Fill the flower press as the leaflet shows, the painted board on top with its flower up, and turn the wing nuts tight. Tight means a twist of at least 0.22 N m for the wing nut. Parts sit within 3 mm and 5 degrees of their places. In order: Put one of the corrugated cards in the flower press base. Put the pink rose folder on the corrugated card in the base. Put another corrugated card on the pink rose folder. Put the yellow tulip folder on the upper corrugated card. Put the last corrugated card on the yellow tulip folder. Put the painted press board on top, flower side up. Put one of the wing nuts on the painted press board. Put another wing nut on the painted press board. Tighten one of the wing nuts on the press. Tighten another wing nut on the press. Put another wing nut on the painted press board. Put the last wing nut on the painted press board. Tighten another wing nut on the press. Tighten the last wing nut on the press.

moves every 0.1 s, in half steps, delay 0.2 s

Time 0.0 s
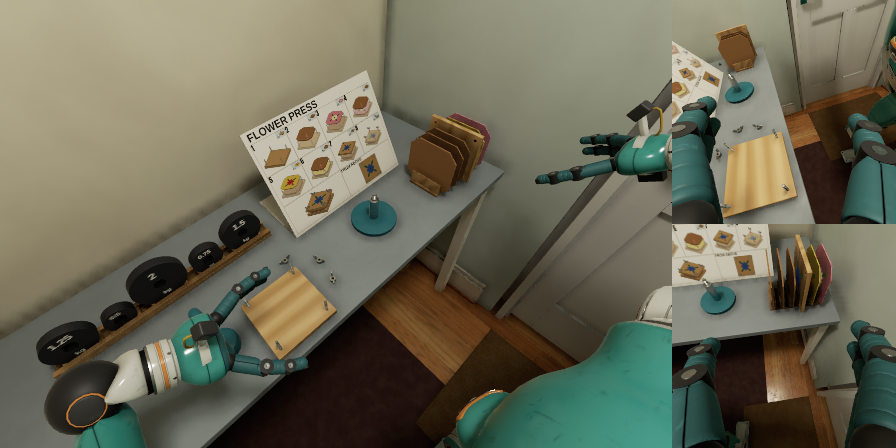C551 R606607369456563564581498558126t500425646i512574647m488574647e677627314 L471617299577539551544525414126t500575645i512426647m488426647e441646218

hold
R500494500 L500492500
R502480499501500502500e496490508 L502476499501500502500e499474496
R502462499e494476509 L502458499e501452492
R500448497501500502500e496460511 L500444497501500502500e504438492
R502444496e497454512 L500444497501500502500e505438494
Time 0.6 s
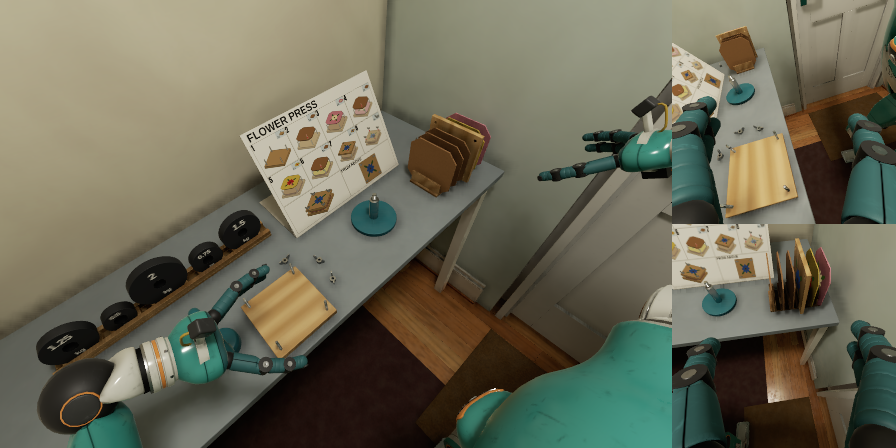C551 R606604369455562564581498558126t500425646i512574647m488574647e677626315 L471613299576539551544526414126t500575645i512426647m488426647e440644218

R503446498501500502500e499456508 L502446499e508440491
R502454499e501458502 L502454499e510442490
R500458500e503458500 L502458499e513444490
R500460500e503456500 L500460500e516446488
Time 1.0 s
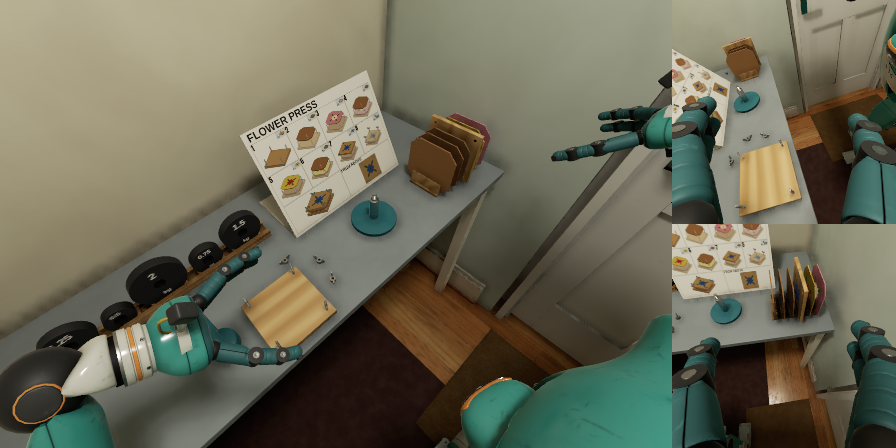C551 R607592368454561565581498559126t500425646i512574647m488574647e676617317 L471600299576540551544527414126t500575645i512426647m488426647e441630216

R500464500e504458499 L498466501e519446488
R497476502499500498500e506462495 L497480502499500498500e522450486
R496494505498500497500e505474496 L498502504498500497500e519468485
R496506505498500497500e500490500 L498514504496500498500
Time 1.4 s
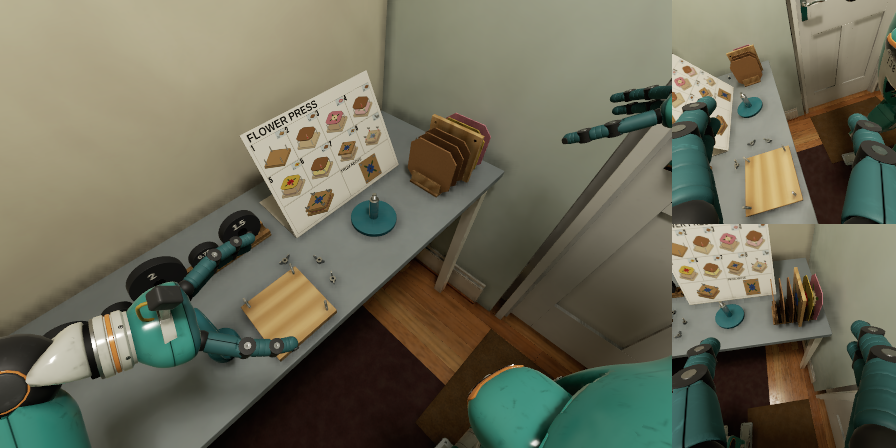C551 R607583368455561565581498559126t500425646i512574647m488574647e677608317 L471592299576540551544527414126t500575645i512426647m488426647e445618214

hold
R500498500500500500500
hold
hold
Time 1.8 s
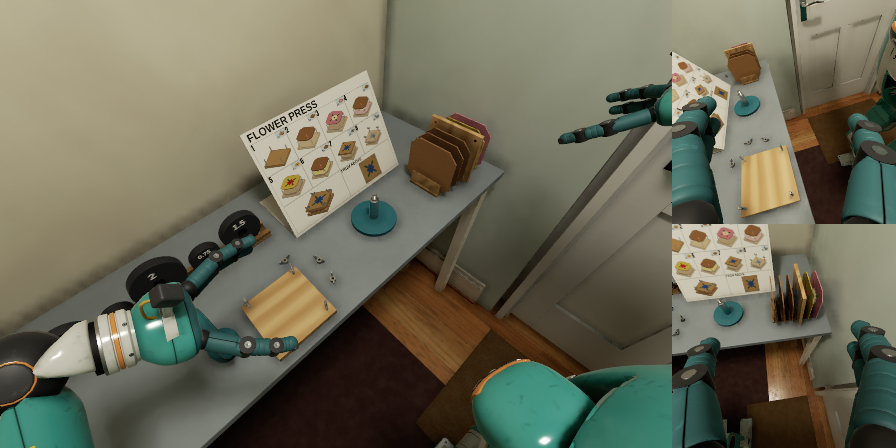C551 R606584369456563564581498559126t500425646i512574647m488574647e678605317 L471594299577539550544524414126t500575645i512426647m488426647e447614212

B505500497
B518499489
B534498479
B546497472
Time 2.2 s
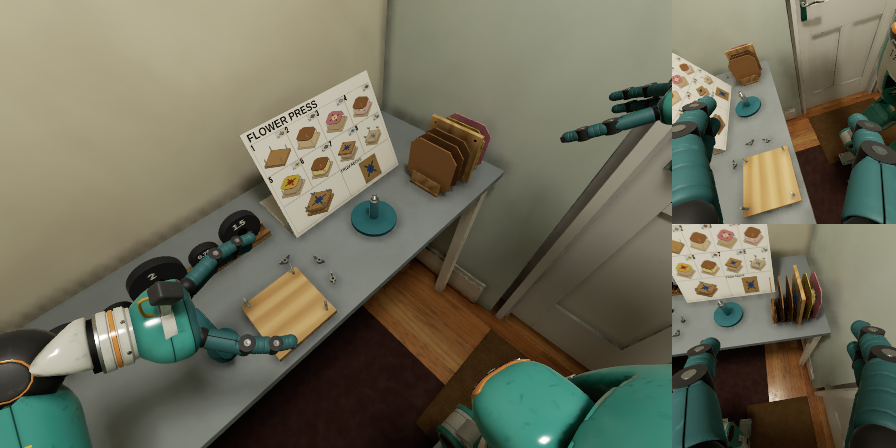C551 R607583369456563564581498558126t500425646i512574647m488574647e678604317 L471593300577540550544525414126t500575645i512426647m488426647e446614213

B551497469
B547497471
B536497477
B518498488
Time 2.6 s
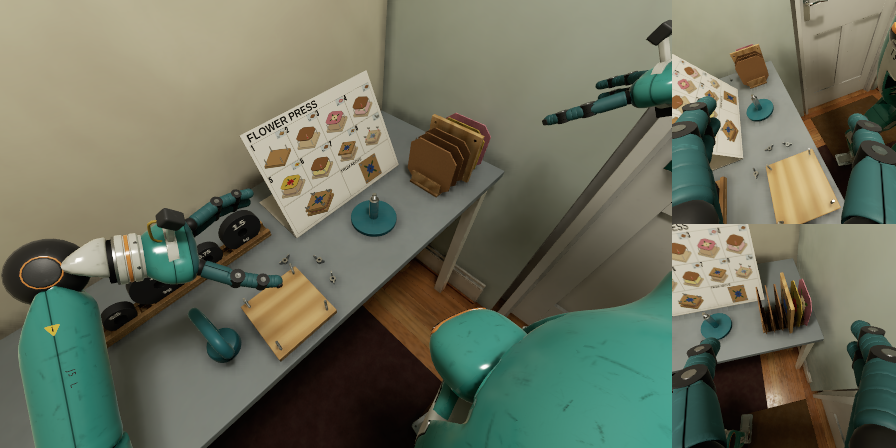C551 R605584382462563567586498551126t500425646i512574647m488574647e673605323 L464594325581540544536524410126t500575645i512426647m488426647e435614237

hold
hold
R502498493
hold
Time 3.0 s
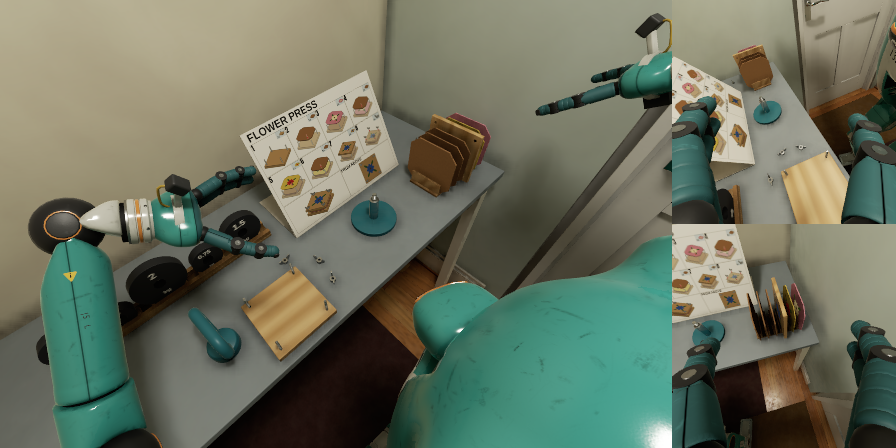C551 R606584387464563569588498548126t500425646i512574647m488574647e671604327 L463593334582540541533525409126t500575645i512426647m488426647e429614251

hold
hold
hold
hold
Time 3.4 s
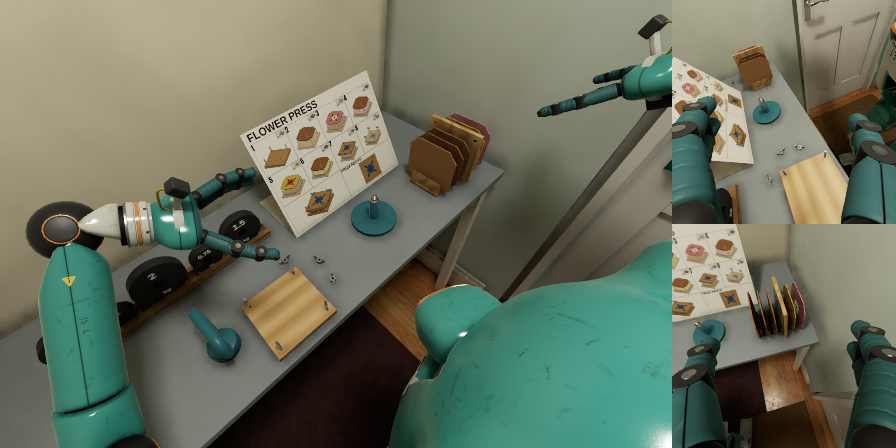C551 R606584386464563569587498548126t500425646i512574647m488574647e671605326 L463593334582540541534525409126t500575645i512426647m488426647e429614250

hold
Rt500501500i500499500m500499500
R498502501t500509500i500491500m500491500 L496500495494494502500
R497502502t500512500i500488500m500488500 L490500487485488504500
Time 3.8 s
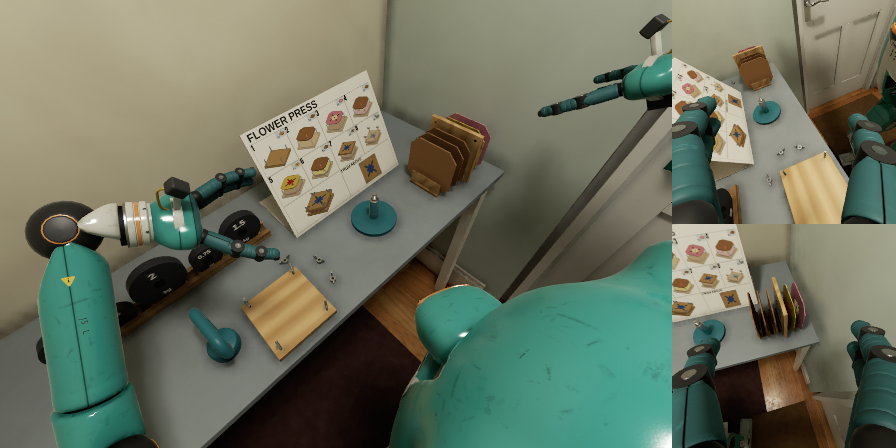C551 R606584386464563569587498548126t500425646i512574647m488574647e671605326 L464593333582540541533525409126t500575645i512426647m488426647e429614250

Rt500511500i500489500m500489500 L481502479474478505500
Rt500508499i500490499m500490499 L473504471465468507500
Rt500507500i500489500m500489500 L468506464462462509500
Rt500506500i500489500m500489500 L464508459462460509500
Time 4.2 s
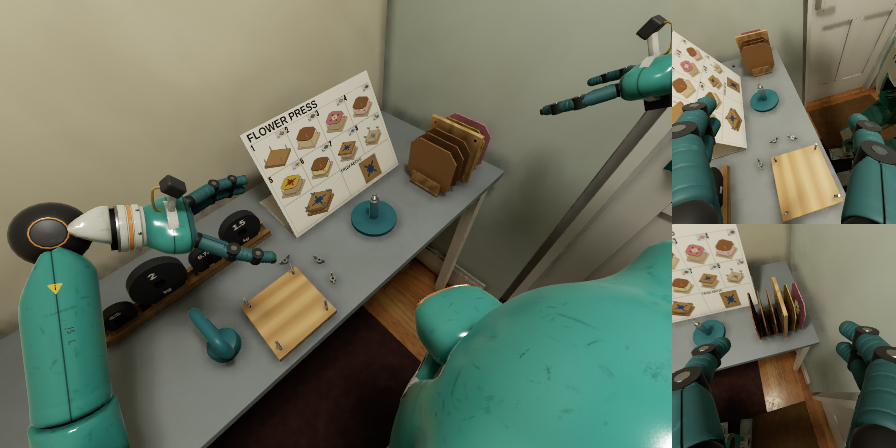C551 R606584387464563569587498548107t500437646i512561647m488561647e671605326 L460594330575548544544513411126t500575645i512426647m488426647e427611246

Rt500506500i500488500m500488500 L462510456460456507500
Rt500507500i500489500m500489500 L459510456463454508500
Rt500508500i500489500m500489500 L458512454468452507500
Rt500508500i500488500m500488500 L455514451470450507500
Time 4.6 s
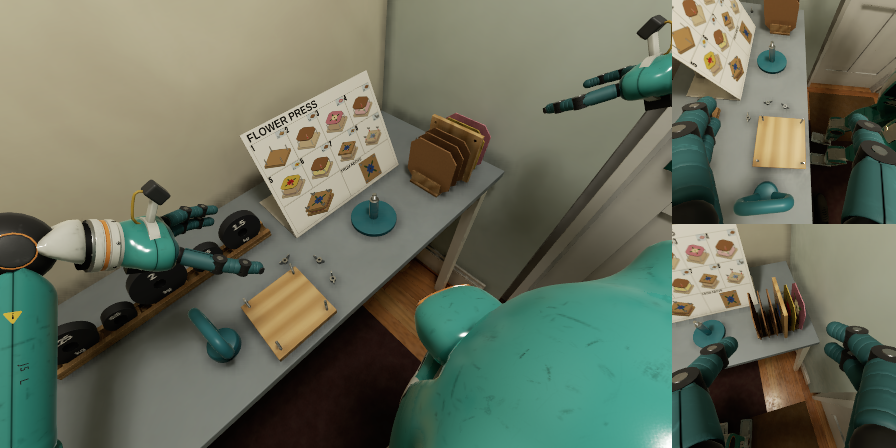C551 R606584387464563569587498548086t500445646i512548647m488548647e671605326 L452596322557566549570493429126t500575645i512426647m488426647e422603234

Rt500509500i500488500m500488500 L454516450470448507500
Rt500509500i500488500m500488500 L454518450473448508500
Rt500509500i500488500m500488500 L455520451478446507500
Rt500510500i500488500m500488500 L454522450480444507500
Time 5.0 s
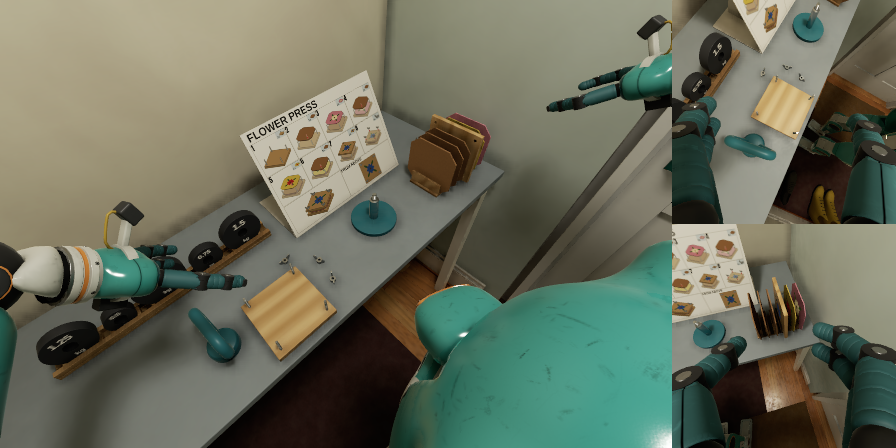C551 R606584386464563569587498548063t500454646i512535647m488535647e671605326 L442600311534580550591485462126t500575645i512426647m488426647e420593220

Rt500512500i500487500m500487500 L454524450483444508500
Rt500512500i500488500m500488500 L454524450487444510500
Rt500513500i500494500m500494500 L455526451490444510500e517474449
Rt500513500i500496500m500496500 L455530451493442510500e518484454
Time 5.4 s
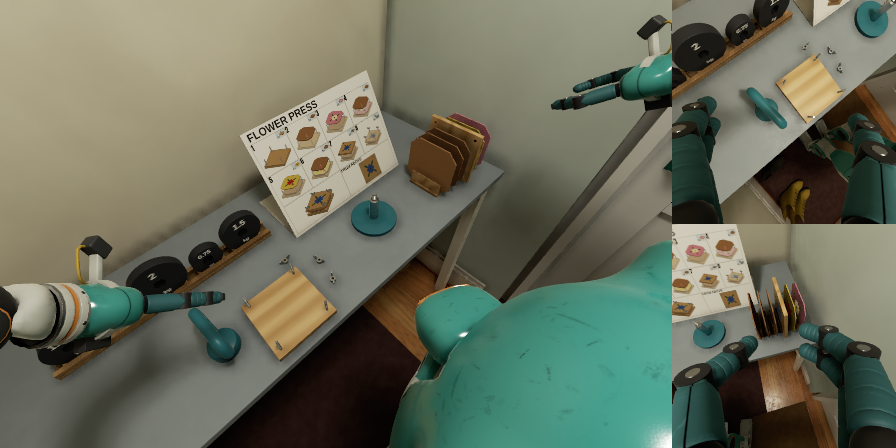C551 R606584386464563569587498548037t500467646i512521647m488521647e671605326 L431605300509588547599488505126t500575645i512426647m488426647e422585206

L458530454497442510500e517490459
Rt500507498i500492498m500492498 L459532456498442511500e515496463
Rt500504500i500499500m500499500 L461534459502442513500
Rt500506498i500496498m500496498 L464534462505442514500
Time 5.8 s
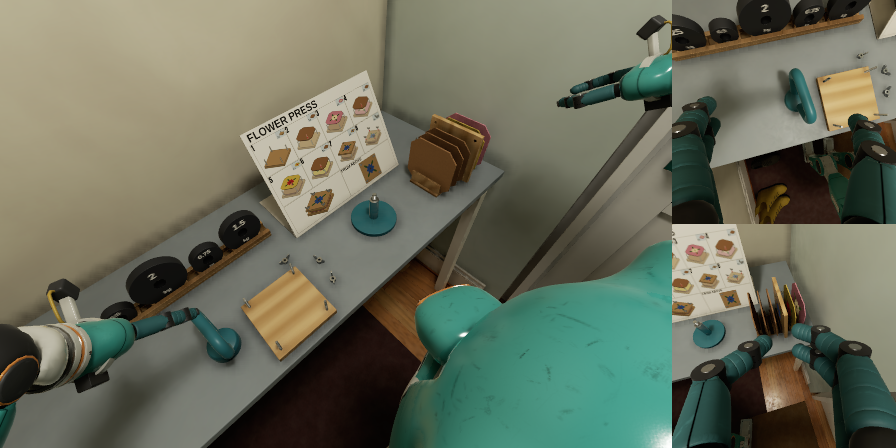C551 R606584387464563569587498548018t500480646i512515647m488515647e671605326 L421612290483589541588495547126t500575645i512426647m488426647e425581195

Rt500502500i500503500m500503500 L468538464507444512500
Rt500501500 L471534469508450514500
Ri500503501m500503501 L480526477507462512500
L488518487506476508500
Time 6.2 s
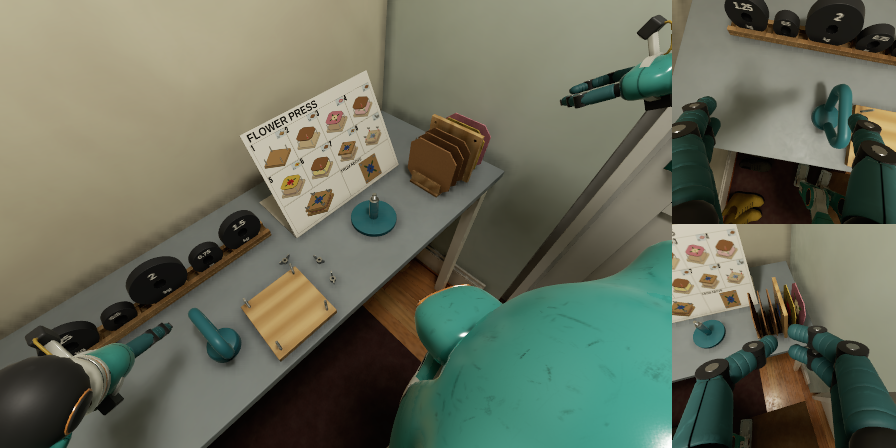C551 R606584387464563569587498548010t500485645i512513646m488513646e671605326 L412619282459585533562500579126t500575645i512426647m488426647e428583190

L492508493502488503500
L498504497
hold
hold
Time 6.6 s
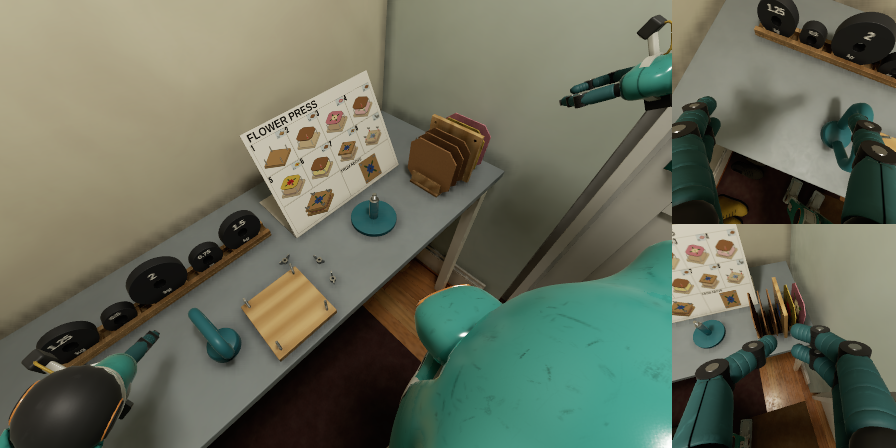C551 R606584387464563569587498548013t500484645i512515647m488515647e671605326 L409623279450582528549500587126t500575645i512426647m488426647e428585189

hold
R497502500
R494502502
R488504504498498501500
R480506507497496502500e491502514
R476508511497494502500e487504520
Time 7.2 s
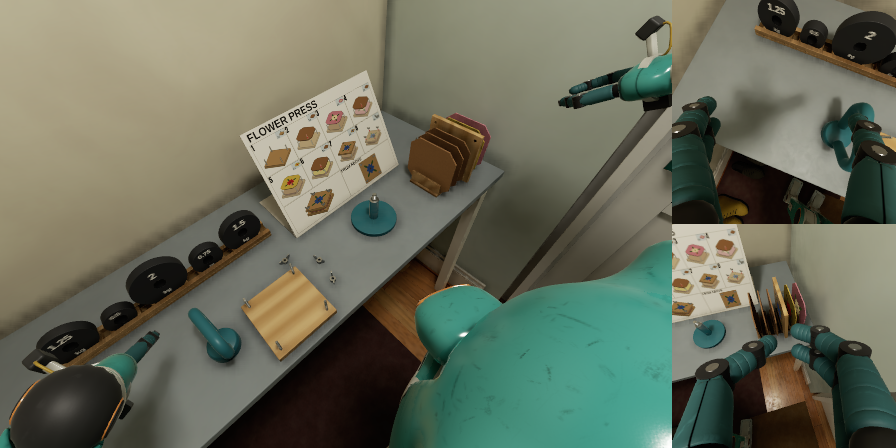C551 R605584387464563569587498548013t500484645i512515647m488515647e671604326 L410623279450582528549500587126t500575645i512426647m488426647e428585189

R471510512496494501500e485502527
R464514512494494502500e485500527
R457512513494492502500e481498532
R452512514494492502500e478494534
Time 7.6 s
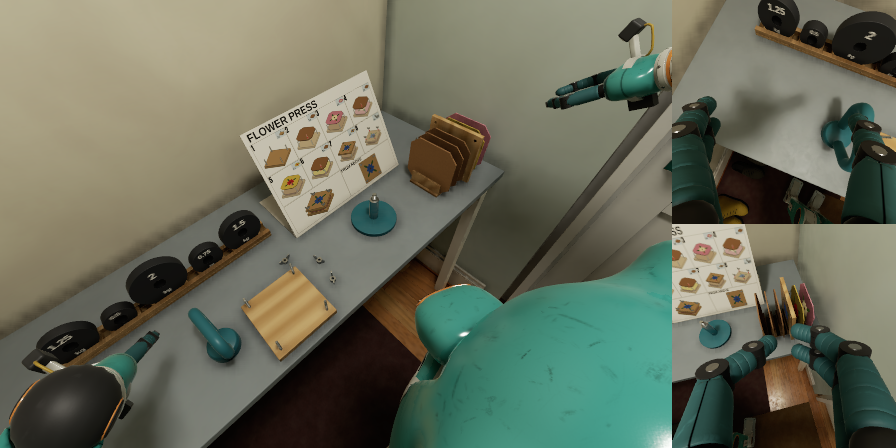C551 R600586389460564566586500552013t500485645i512515647m488515647e669605330 L410623279450582528549500587126t500575645i512426647m488426647e428585189

R448516514493492500500e478494537
R444514515494490499500e475492539
R441518515494490499500e472492539
R438518512493490498500e475488539
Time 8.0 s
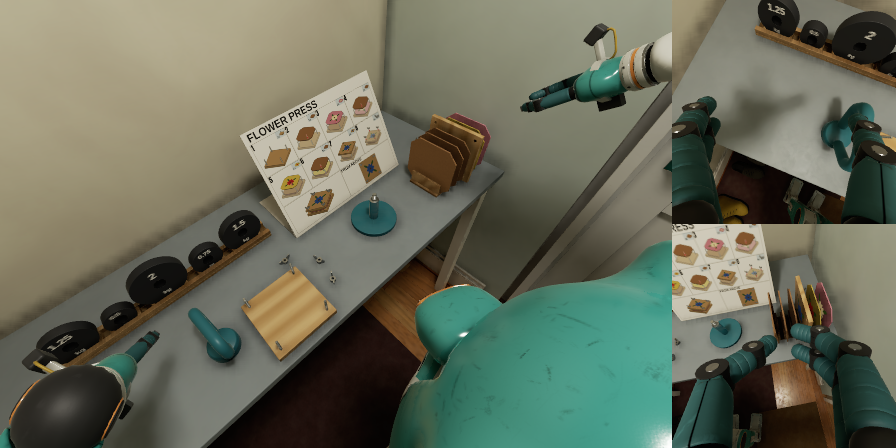C551 R590589391456567560583504556013t500485645i512515647m488515647e664603338 L410623279450582528549500587126t500575645i512426647m488426647e428584189

R438520512493490498500e470486540
R438522512494492495500e469484541
R440520510495494494500e467480540
R442522509495494494500e468476537
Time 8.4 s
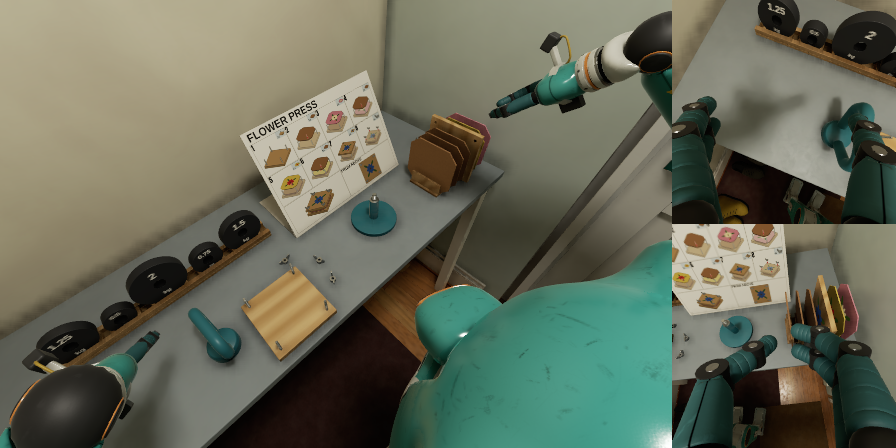C551 R577593394453571553578505562013t500485645i512515647m488515647e658601347 L410623279450582528549500587126t500575645i512426647m488426647e428585189

R446524511496494491500 L500500500
R450526510497496490500
R457524513497498490500e472470529
R462526513499498488500e474466525
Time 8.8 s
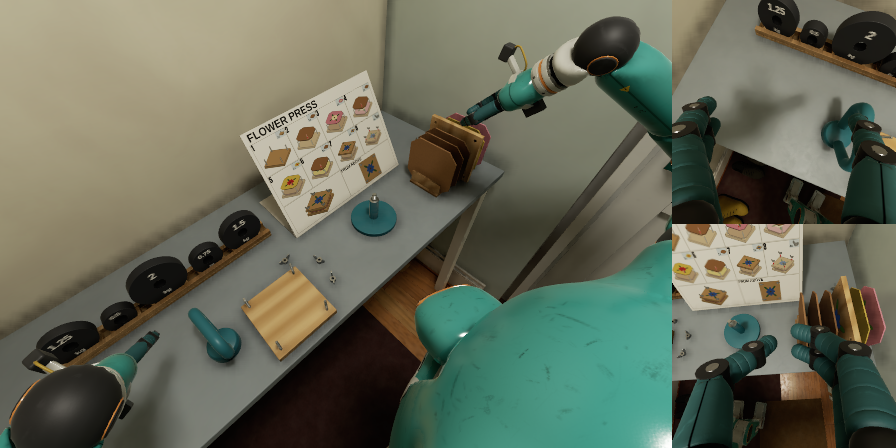C551 R564599397456576548576503565013t500485645i512515647m488515647e651595355 L410623279450582528549500587126t500575645i512426647m488426647e428585189

R468524514500500487500e477464523
R475524517500502487500e477464523
R482522519502504489500e481464517
R487524520502504489500e481464515
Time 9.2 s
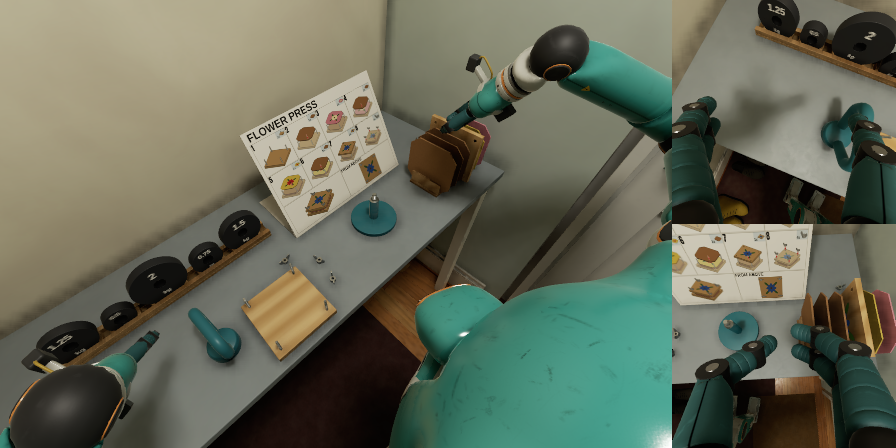C551 R556604400463580547575496566013t500484645i512515647m488515647e645588361 L410623279450582528549500587126t500575645i512426647m488426647e428584189

R494518522503506488500e486462511
R501520524503506488500e484464509
R504516525504506489500e492466506
R508516524504508489500e494468505
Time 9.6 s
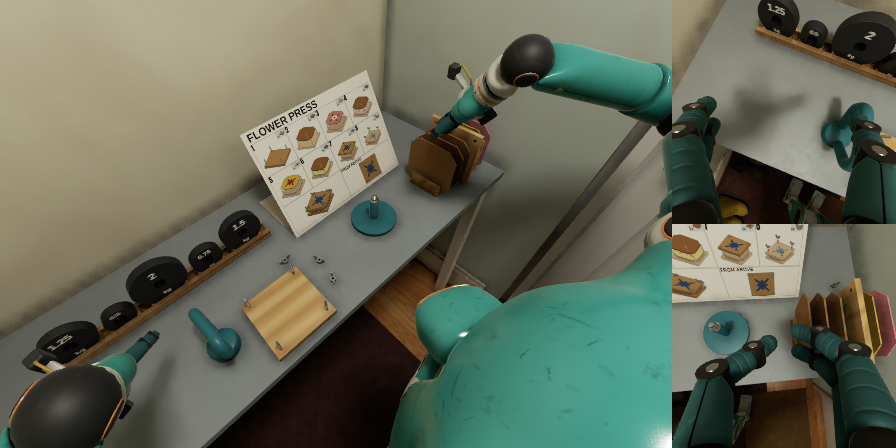C551 R553609404472583549577489563013t500485645i512515647m488515647e641580365 L410623279450582528549500587126t500575645i512426647m488426647e428584189

R513512523504508489500e492470503
R515508523504508492500e496472501
R517510522504508492500e496476501
R516510521504508492500e494480502
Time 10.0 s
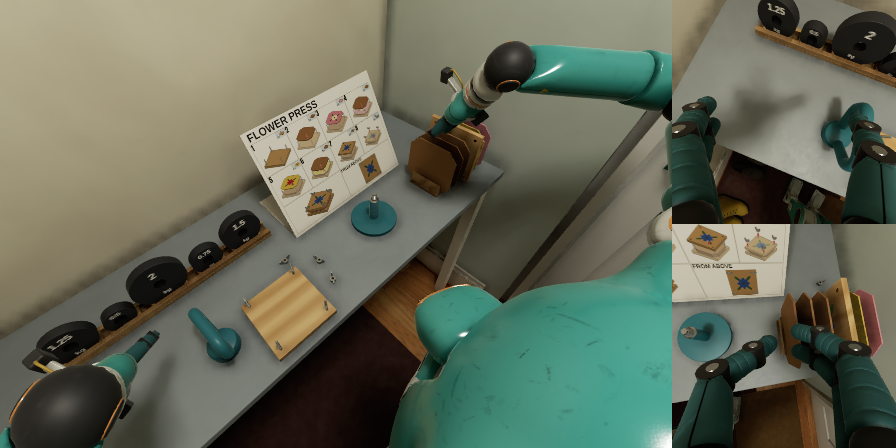C551 R555612410482583553579480558013t500485645i512515647m488515647e639573366 L410623279450582528549500587126t500575645i512426647m488426647e428584189

R515504519502506493500e497480500
R515504516502504493500e497484500
R514502512504504495500e499488498
R512504509503504498500e499488498
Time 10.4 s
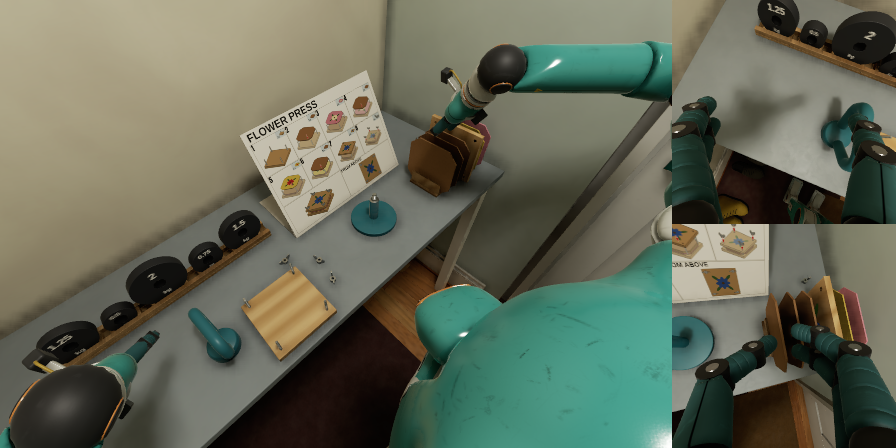C551 R559614414490582556581474553013t500485645i512515647m488515647e638568366 L410623279450582528549500587126t500575645i512426647m488426647e428584189

R508500507502504499500
hold
R501498502
hold
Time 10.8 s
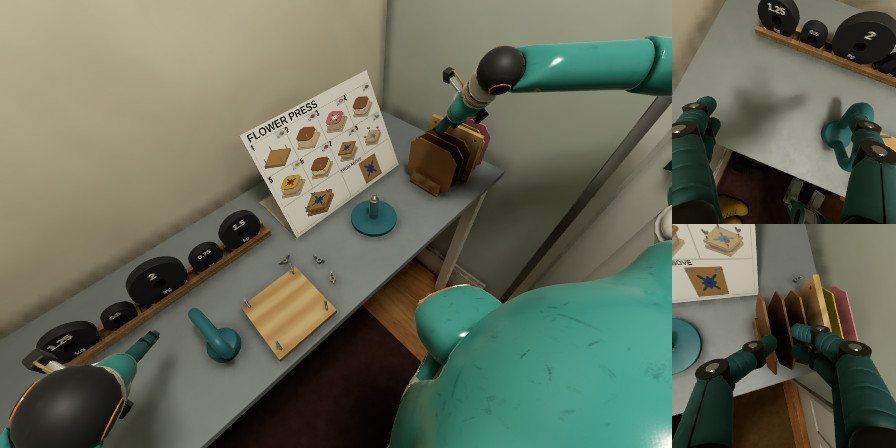C551 R562615417494582557582471550013t500485645i512515647m488515647e638566366 L410623279450582528549500587126t500575645i512426647m488426647e428584189

hold
hold
R500512500
R500524500
R497540500
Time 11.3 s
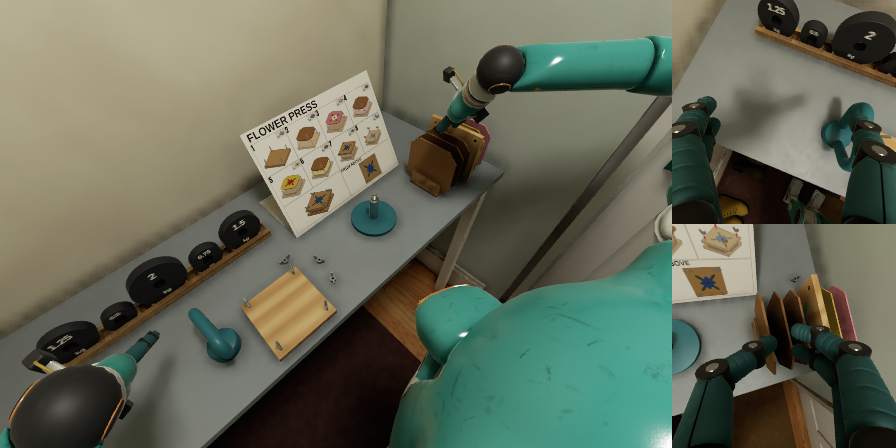C551 R562615417494582557582471550013t500485645i512515647m488515647e638566366 L410623279450582528549500587126t500575645i512426647m488426647e428584189

R497548500502498499500
R497544500
R497532500
R495522504
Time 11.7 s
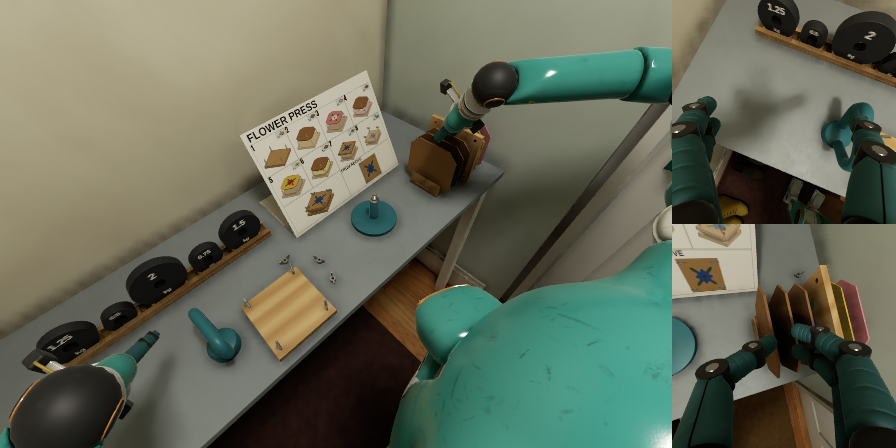C551 R561622417494581558581471550013t500485645i512515647m488515647e638569367 L410623279450582528549500587126t500575645i512426647m488426647e428584189

R493520508
R490526510
R488532511
R490530513
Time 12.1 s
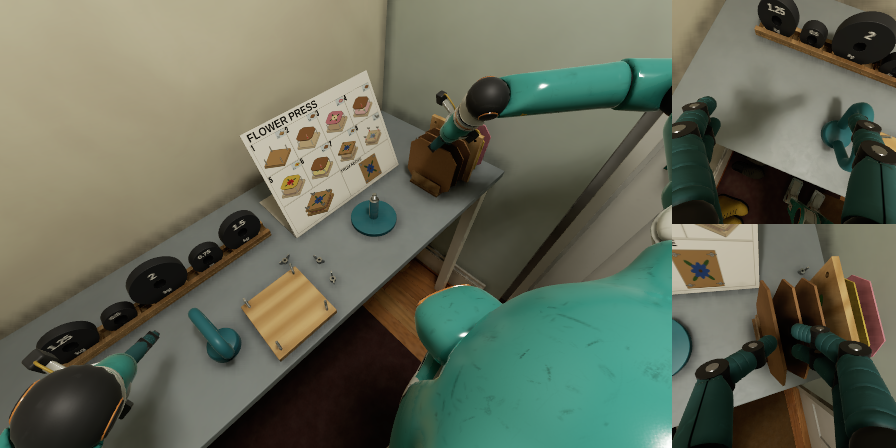C551 R560628418494581558581470550013t500485645i512515647m488515647e636572368 L410623279450582528549500587126t500575645i512426647m488426647e428584189

R490526510
R492518509
R495514506t500503500i500496500m500496500
Rt500504500i500495500m500495500
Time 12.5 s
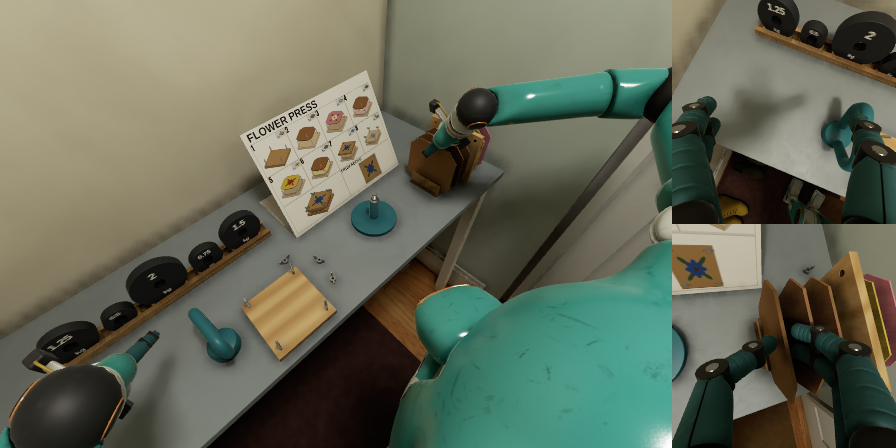C551 R558634420494581558581470550013t500485645i512515647m488515647e634576369 L410623279450582528549500587126t500575645i512426647m488426647e428584189

R500502500t500504500i500495500m500495500
Rt500504500i500495500m500495500
Rt500504500i500495500m500495500
Rt500504500i500495500m500495500
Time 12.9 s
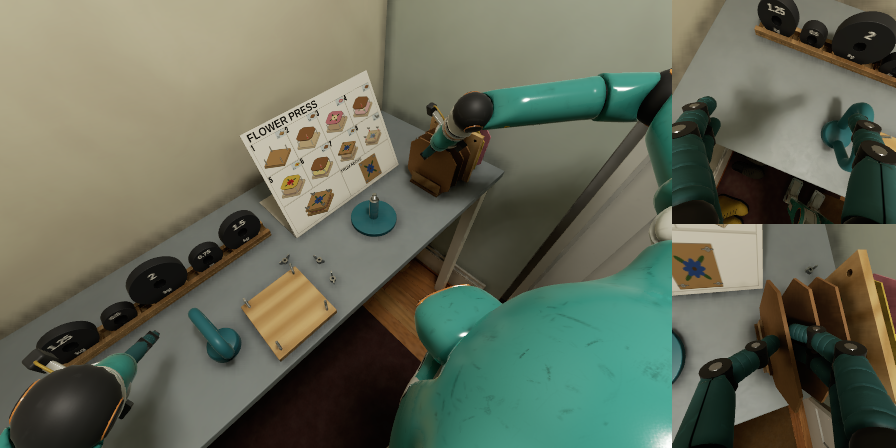C551 R557636421494581558581470550006t500488645i512511647m488511647e633577370 L410623279450582528549500587126t500575645i512426647m488426647e428584189

Rt500503499i500497499m500497499
Rt500511495i500492496m500492496
Rt500518490i500486492m500486492
Rt500520489i500484492m500485492
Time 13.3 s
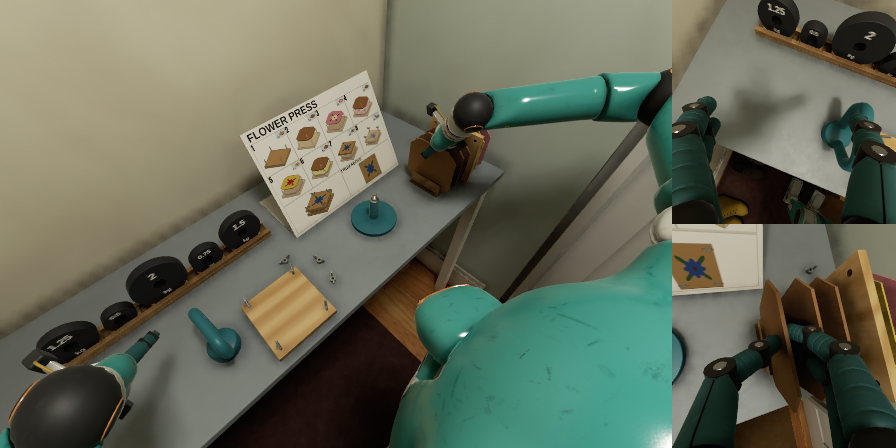C551 R557636421494581558581470550001t500490646i512508647m488508647e633577370 L410623279450582528549500587126t500575645i512426647m488426647e428584189

Rt500520489i500484492m500484492
hold
hold
R501490502492496506500
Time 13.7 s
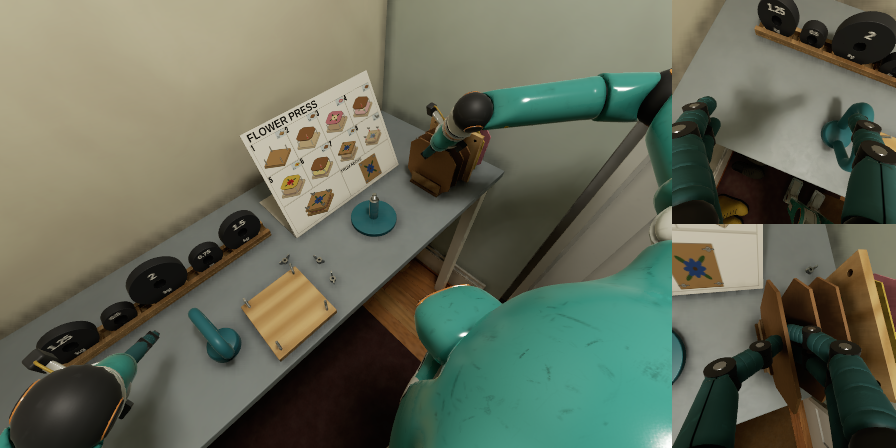C551 R557636421494581558581470550000t500491645i512507646m488507646e633577370 L410623279450582528549500587126t500575645i512426647m488426647e428584189

R504476502485490514500
R507456502478482524500
R504438502473478531500
R495422496478482527500
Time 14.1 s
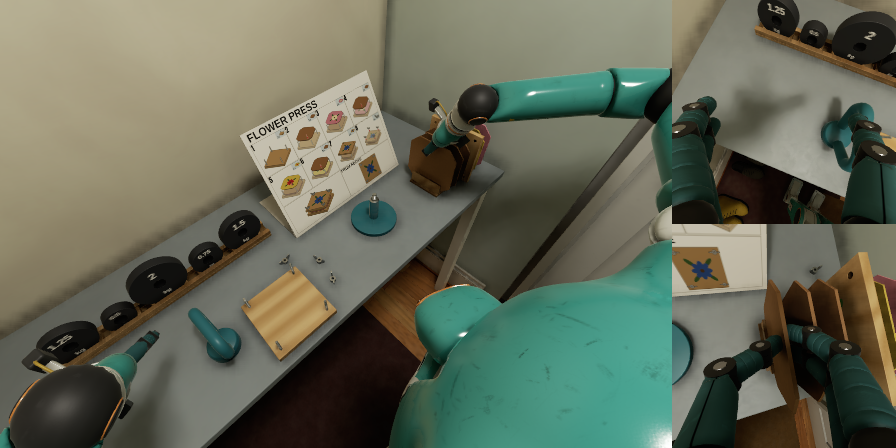C551 R558634421488584553581477554000t500491645i512507646m488507646e636575368 L410623279450582528549500587126t500575645i512426647m488426647e428584189

R483420485485488519500
R462426463489494516500
R446436446489500516500
R431448429489502516500e480488510
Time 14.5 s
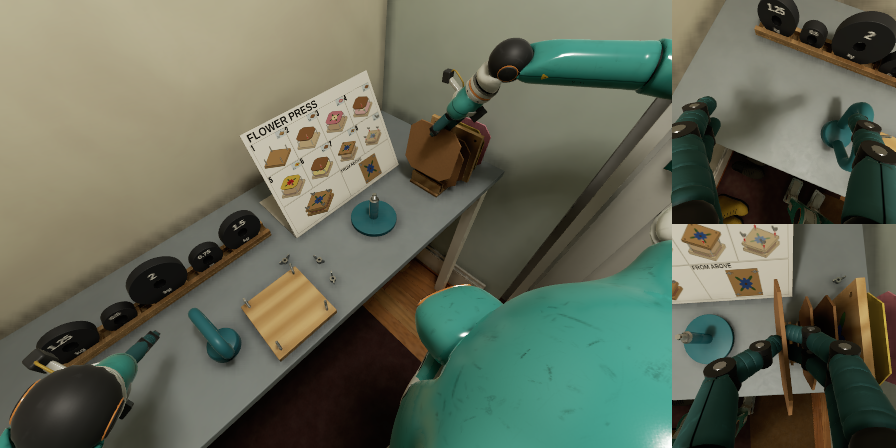C551 R556619419466586537575501566000t500491645i512507646m488507646e642567364 L410623279450582528549500587126t500575645i512426647m488426647e428584189

R423462423489500516500e472494516
R418476419487500515500e466504521
R417490417487500515500e458512524
R416494416489500516500
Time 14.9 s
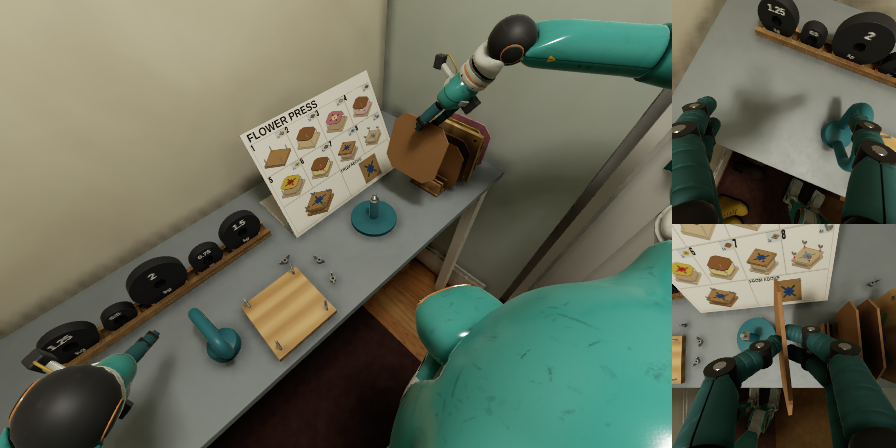C551 R542607405456584531574515566000t500491645i512507646m488507646e639565365 L410623279450582528549500587126t500575645i512426647m488426647e428584189

R417508415488500514500
R419514416488500514500
R418518419490500513500
R419524421490500513500
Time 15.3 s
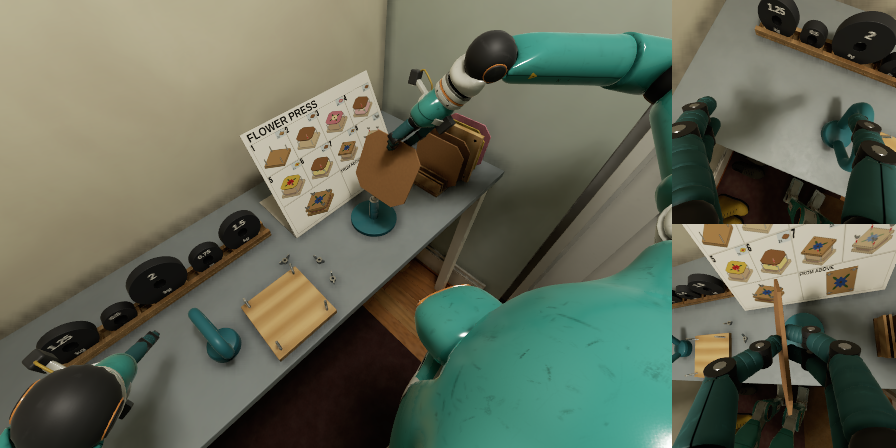C551 R523606386447582523572529563000t500491645i512507646m488507646e628569371 L410623279450582528549500587126t500575645i512426647m488426647e428584189

R421528419490500513500
R421530419488500514500e422538514
R422532421488500514500e420540508
R421536419487498512500
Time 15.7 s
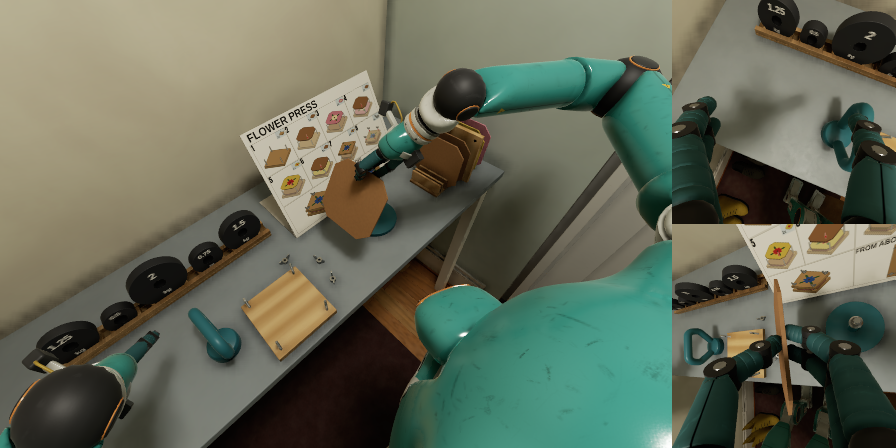C551 R506611369440578517569540561000t500491645i512507646m488507646e613576376 L410623279450582528549500587126t500575645i512426647m488426647e428584189

R421538419487498512500
R422540421487500512500
R425542421488500514500
R429540426487500515500
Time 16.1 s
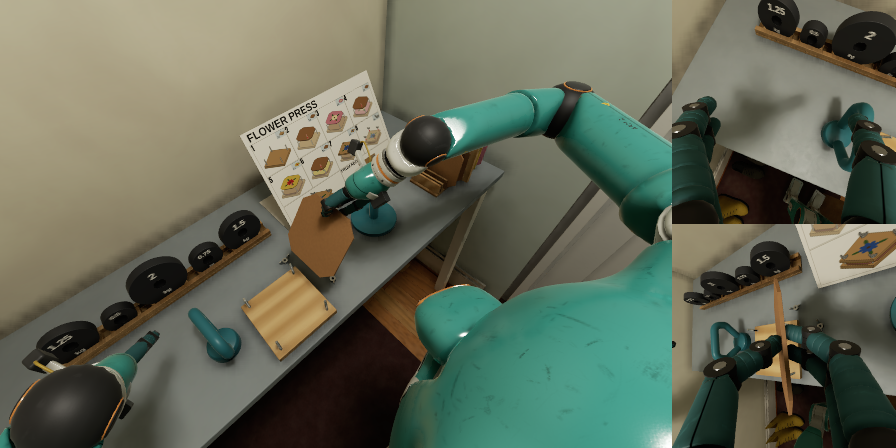C551 R488618351433573509564552557000t500491645i512507646m488507646e595587377 L410623279450582528549500587126t500575645i512426647m488426647e428584189

R435540431485498514500
R450530448488498511500
R467520467493500508500e472526483
R485510484
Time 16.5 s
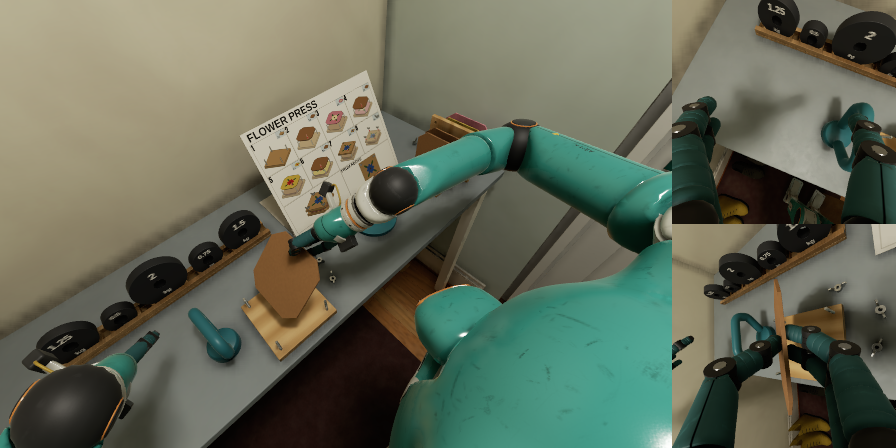C551 R472627335426567502558563551000t500491645i512507646m488507646e579600372 L410623279450582528549500587126t500575645i512426647m488426647e428584189

hold
hold
hold
R498508501500500497500
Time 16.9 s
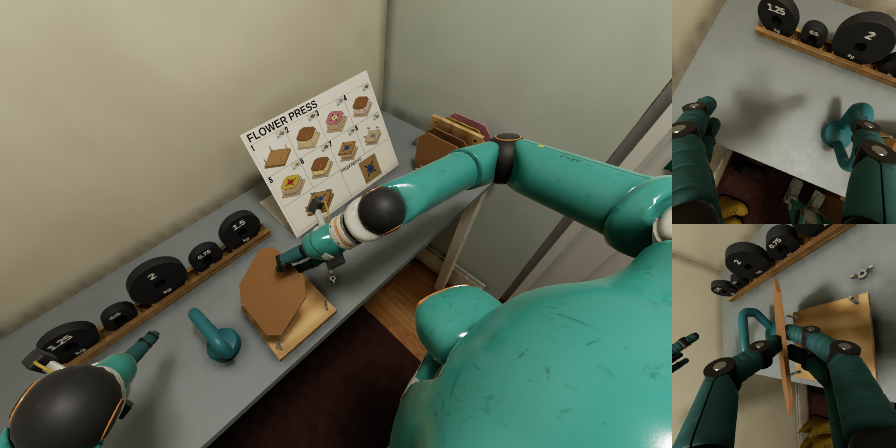C551 R468630330424564500556567549000t500491645i512507646m488507646e575604369 L410623279450582528549500587126t500575645i512426647m488426647e428584189

R498518501501502494500
R499530498503504488500
R498540497505506486500
R495540496504504489500
